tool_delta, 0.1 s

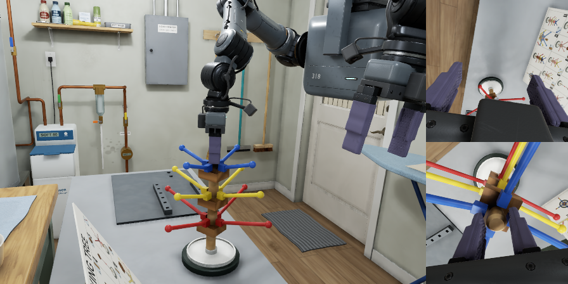R 13 244 811, 0 100 0, -5 0 -100, 34. L 257 117 476, -15 99 1, -90 -13 -41, 94. Base. Camera 550, 1 24 97, 100 -4 0

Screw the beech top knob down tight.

R500500501500500490466 L500500500 B500500500
